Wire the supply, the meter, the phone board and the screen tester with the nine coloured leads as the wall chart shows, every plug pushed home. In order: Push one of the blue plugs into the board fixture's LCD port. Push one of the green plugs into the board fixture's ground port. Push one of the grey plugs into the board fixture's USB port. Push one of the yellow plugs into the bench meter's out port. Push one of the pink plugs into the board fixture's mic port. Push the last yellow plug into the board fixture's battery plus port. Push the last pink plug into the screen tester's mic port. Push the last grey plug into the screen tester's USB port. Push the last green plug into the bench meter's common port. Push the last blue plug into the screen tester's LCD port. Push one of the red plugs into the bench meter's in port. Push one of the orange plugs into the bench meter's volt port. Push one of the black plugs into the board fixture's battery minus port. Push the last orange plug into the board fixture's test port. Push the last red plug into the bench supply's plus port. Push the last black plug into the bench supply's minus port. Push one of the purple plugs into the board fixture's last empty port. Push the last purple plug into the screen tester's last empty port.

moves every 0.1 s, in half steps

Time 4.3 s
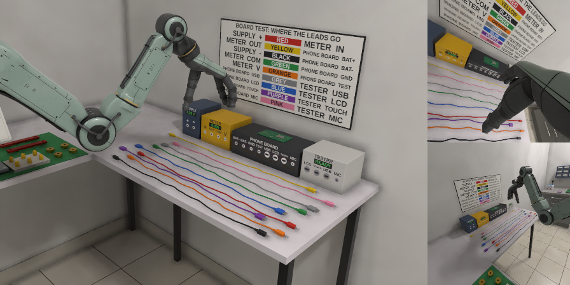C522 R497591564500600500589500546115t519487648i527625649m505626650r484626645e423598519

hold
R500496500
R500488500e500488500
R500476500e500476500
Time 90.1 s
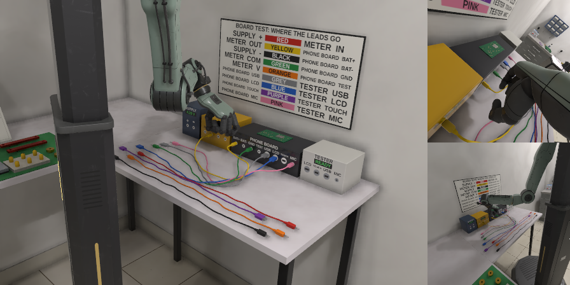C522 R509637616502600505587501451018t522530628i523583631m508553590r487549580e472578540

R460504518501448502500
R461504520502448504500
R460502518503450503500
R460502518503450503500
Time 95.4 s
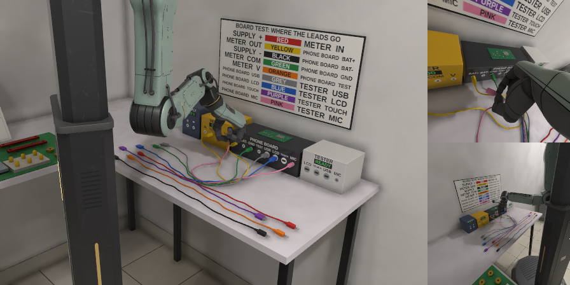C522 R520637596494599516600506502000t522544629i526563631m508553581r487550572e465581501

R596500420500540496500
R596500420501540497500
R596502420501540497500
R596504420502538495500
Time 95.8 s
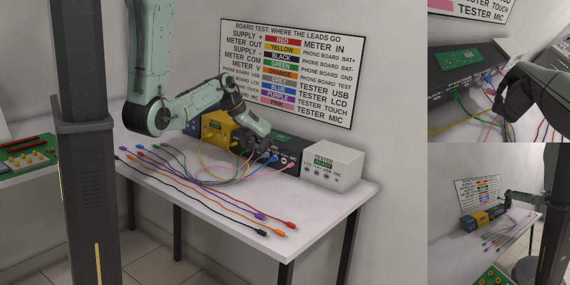C522 R541637579500598519596506473000t522544629i526563631m508553581r487550572e461581501

R595504418501538493500
R593506419501538493500
R593510419501538493500
R594512421501536493500
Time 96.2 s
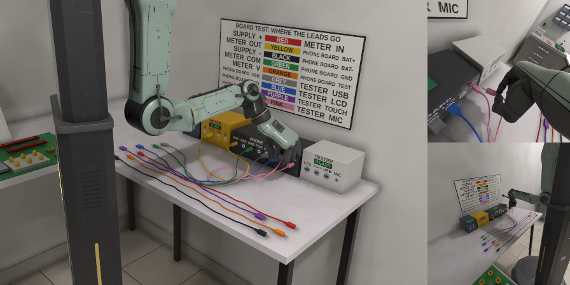C522 R562639561508598520585504448000t522544629i526563631m508553581r487550572e462581506

R593518419501536493500
R590522422501536493500
R579524432501530493500
R566524442499524494500
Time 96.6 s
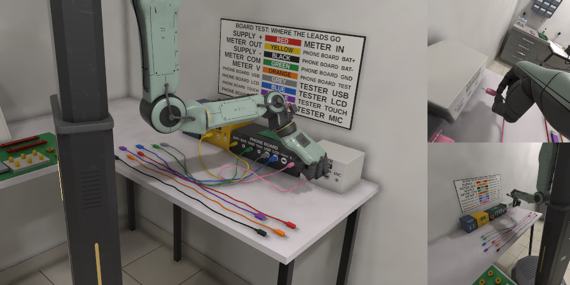C522 R581643545517597520571502429000t522544629i526563631m508553581r487550572e470581513

R550524456499520494500
R538522468498516496500
R527518477498510496500
R517514484498506496500
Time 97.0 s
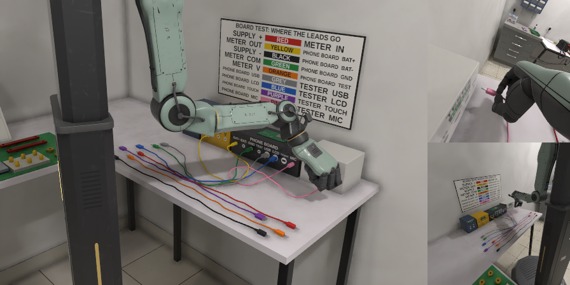C522 R588648539521596518563501422000t522544629i526563631m508553581r487550572e476581515

R510510493499504498500
R505504498
hold
hold
hold
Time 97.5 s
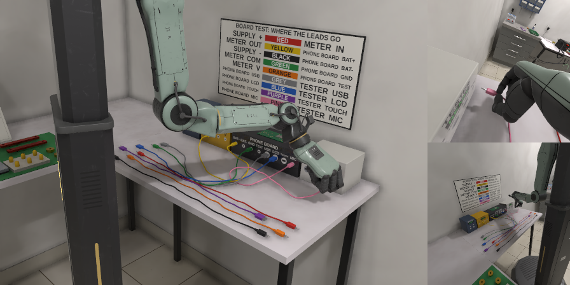C522 R590649538521596517562500422000t522544629i526563631m508553581r487550572e477581516

R506500504494498507500
R513500510487496515500
R516498512486496517500
R514500511488498516500
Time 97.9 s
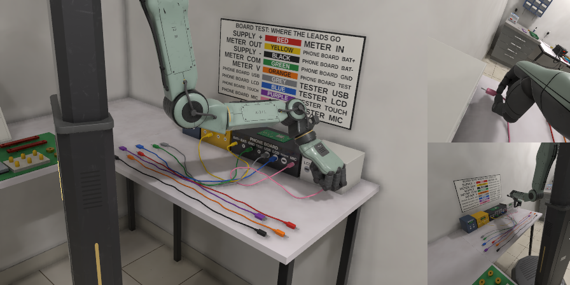C522 R592649540511599509564500423000t522544629i526563631m508553581r487550572e484580519

R511500510
R509498509
R506498508
R508498507
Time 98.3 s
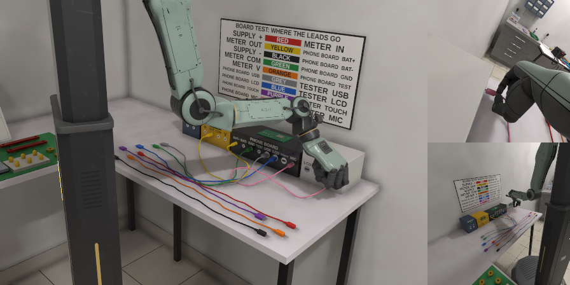C522 R593649541509599508564500423000t522544629i526563631m508553581r487550572e488579522

R509500509
R509500511
R510498513500498500500
R512496517t502506497i501494497m500500499r500501499
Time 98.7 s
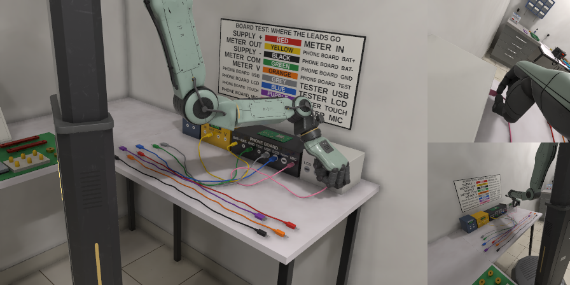C522 R595649543508599507564500423000t521544628i526563631m508553581r487550572e490579523

R511496515500500500500m500501498r500501498
R514496516
R514496518t502508497i501493496m500501497r500501497
R515496519
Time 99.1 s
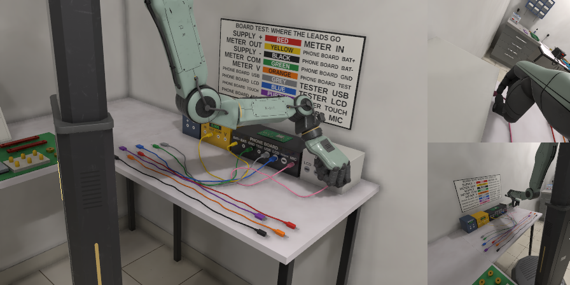C522 R595649544508599507564500423000t521544629i525563631m508554578r487551569e492578524

R511498515
Rm500500498r500500499
hold
hold
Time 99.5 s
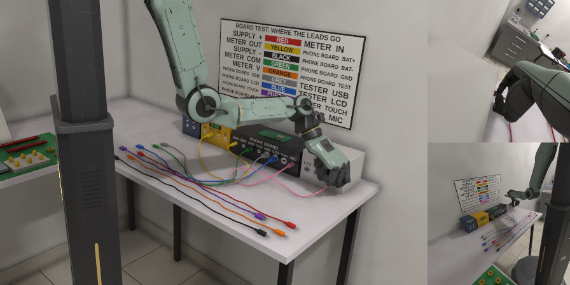C522 R595649544508599507564500423000t521545629i525563631m508554576r487551568e492578524

R504500505t502505497i501494496m500500501
R499500498500500500500t502497500i500504499m500501504r500498505
R497500493t501489502i498515500m500497508r500499506
R494496492t501487500i498518500m500496509r500497509
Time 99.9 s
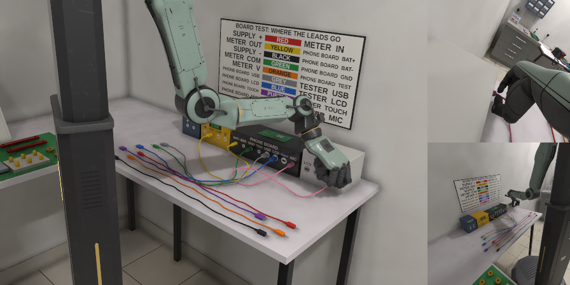C522 R595649544508599507564500423005t522539630i524573630m508552582r487550573e491578523

R487476495500498500500t500487500i498514500m500499508r500498508
R477452502500494500500t500494499m500501506
R448444521498482501500
R419450545499468503500
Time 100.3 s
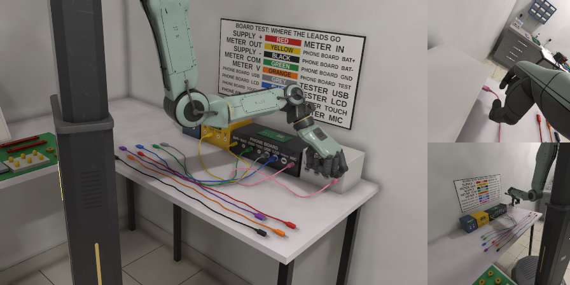C522 R586639546508599507571500430018t522530629i523582630m508552590r487548580e484580520

R402472564499460503500
R397492573499456503500
R396500575499454503500
R396502577499454503500
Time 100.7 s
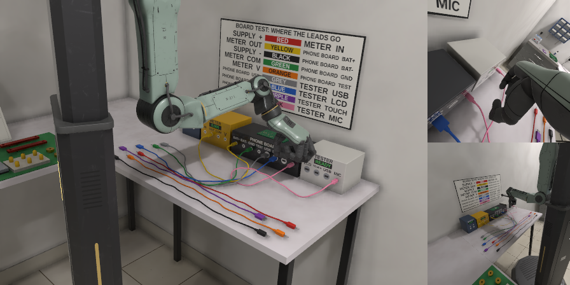C522 R564636562504600507590499457018t522530629i523583630m508552590r487548580e468581512

R396502577499454503500
R394502576501452502500
R394502576501452502500
R396502575499454503500
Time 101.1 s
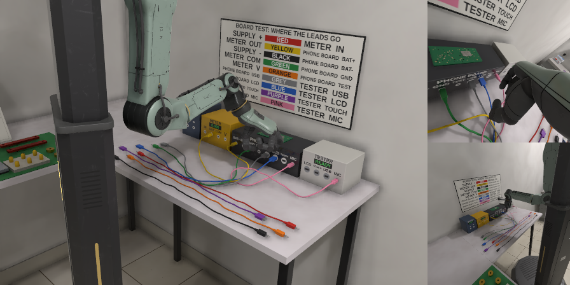C522 R540636579502600506600498490018t522530629i523583630m508552590r487548580e462581502

R396502577500454504500
R395502578500452504500
R395502578501452502500
R395504578501454502500
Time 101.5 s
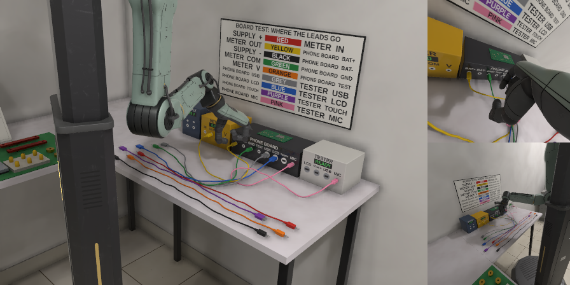C522 R517636595500600505597499525018t522530629i523583630m508552590r487548580e464580498

R395508578499454503500
R396510577499454503500
R396514577499454503500
R395518578499454503500
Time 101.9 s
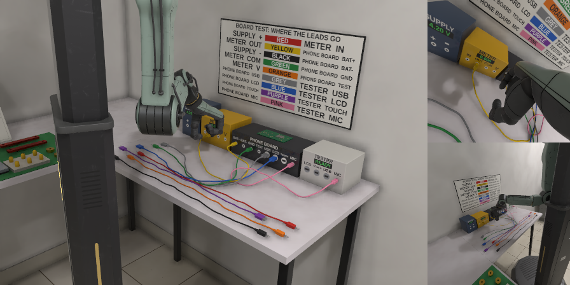C522 R494639612499600503582499557018t522530629i523583630m508552590r487548580e468581503

R396526577499454503500
R402532575501456502500
R416536562501464502500
R435536547501472502500
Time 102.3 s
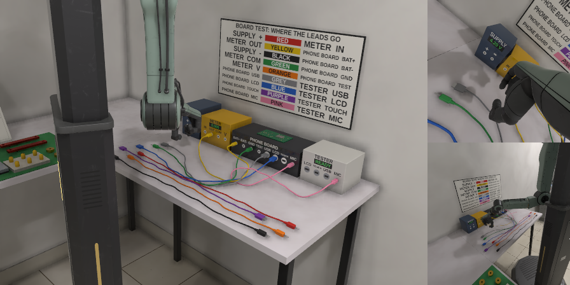C522 R475646627499600501563500578018t522530629i523583630m508552590r487548580e469581513

R457530530501480502500
R472524521502486504500
R485514511
R495506504501498502500
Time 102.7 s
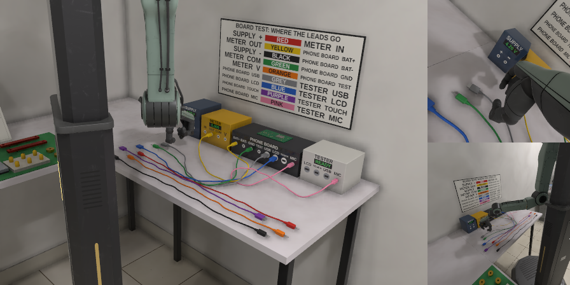C522 R469650630498600501556500583018t522530629i523583630m508552590r487548580e468581517

R498502501
hold
hold
hold
R484514509500502500500t500503500i500497500
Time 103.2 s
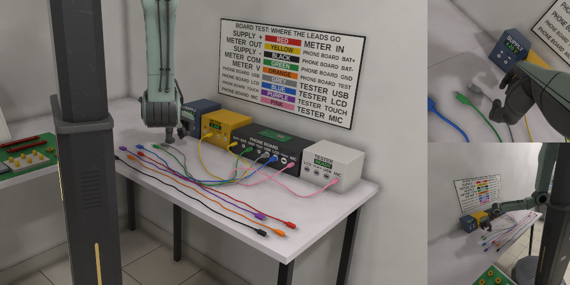C522 R469651631497600501556500583018t522530629i523582630m508552590r487548580e468581518

R466528517500506500500t500505500i501495500
R462530519501508497500
R469528514501508497500i501495500
R483522506i500496500
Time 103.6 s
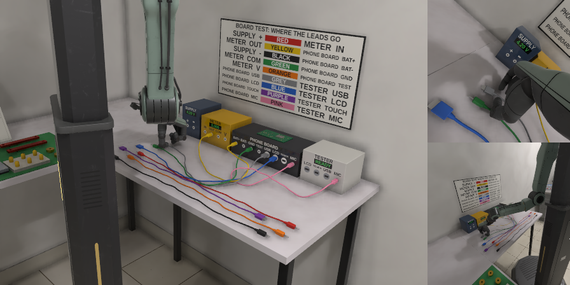C522 R462657634499600502560499580010t522535629i524576630m508552590r487548580e466581524

R496514502501502502500t500501500i500496500
R502508499t500502500i500496500
R502504499t500503500i501496500
R500502500t500504500i501496500
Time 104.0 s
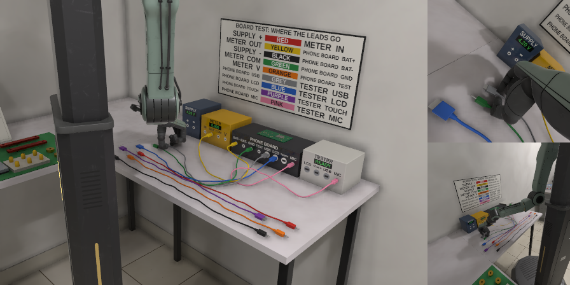C522 R462659634498600502561499580005t522537629i524571630m508552590r487548580e466581525

R500502500t500504500i501496500
Ri500496501
Rt500503500i500496501
Rt500504500i500496500
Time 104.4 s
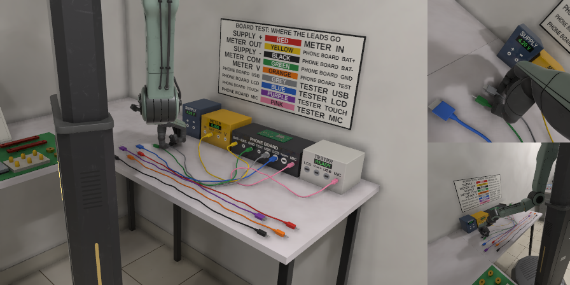C522 R462659634498600502561499580000t522541629i525566631m508552590r487548580e466581525

Rt500504500i500495500
Rt500505500i500495500
Rt500504500
Rt500500499i500499500
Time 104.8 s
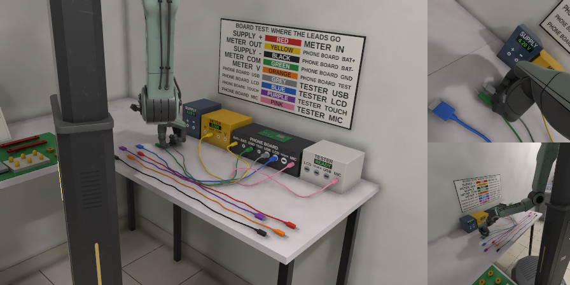C522 R462659634498600502561499580000t522545629i525563631m508552590r487548580e466581525

Rt501503498i501496498m500500499r500501499
R501498497t501505498m500500497r500501497
R501492497i501496498m500499496r500500496
R502478499500506500500m500500496r500500496
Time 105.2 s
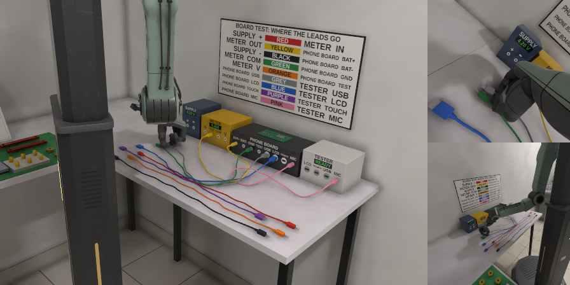C522 R462658634498600502561500579000t522545629i525563631m508552586r487548576e466581525

R504466498501516502500t500504498m500500496r500500497
R511452491501524502500m500500496r500500497
R526442480503532503500m500500496r500501497
R550440460503538503500r500501497
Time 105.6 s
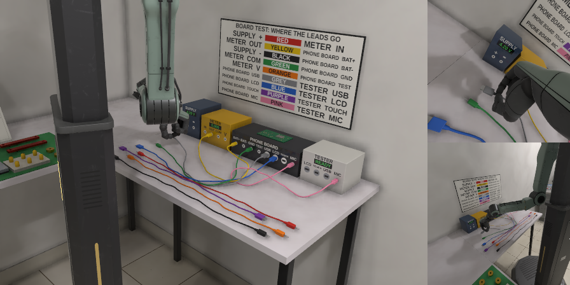C522 R466646631497600505576499565000t522545629i526563631m508552581r487549572e466581522

R573444443503540503500m500501498r500501498
R590458431503540503500m500501500
R597474428503540501500r500500501
R599486427503542501500m500500501
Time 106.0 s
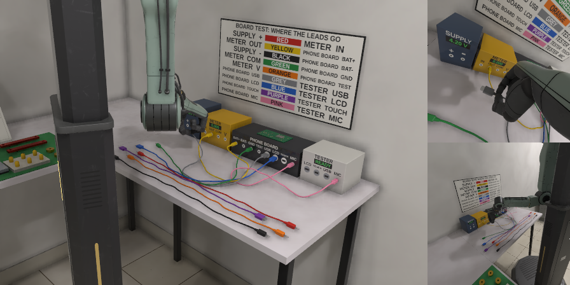C522 R486638616496600509592500539000t522545629i526563631m508553581r487550572e469581511

R598492425503542501500m500500501
R598494425502540499500m500500501r500500501
R600496425504540498500
R600498425504542498500m500500501
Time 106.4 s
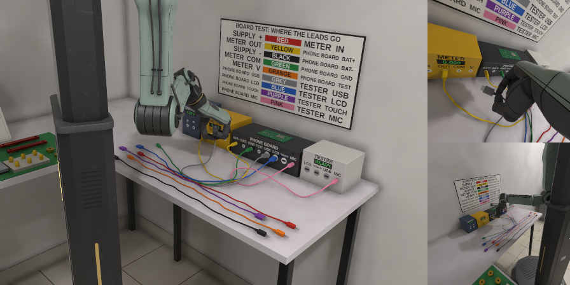C522 R508637600498599513600501509000t522545629i526563631m508553582r487550573e468581501

R598498425504542498500
R598498425503542497500
R598500425503540497500
R599502427503540497500
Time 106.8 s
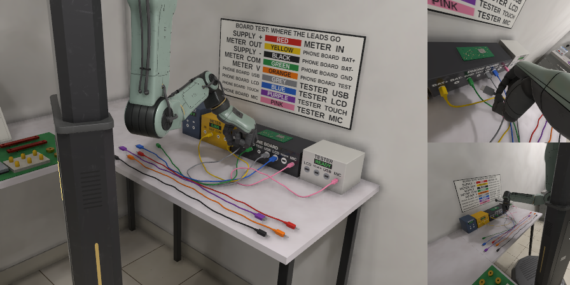C522 R529636584502599516598501479000t522545629i526563631m508553582r487550573e463580498

R600502425503540497500
R600504425503540497500
R598506425504538494500
R599510427504538494500
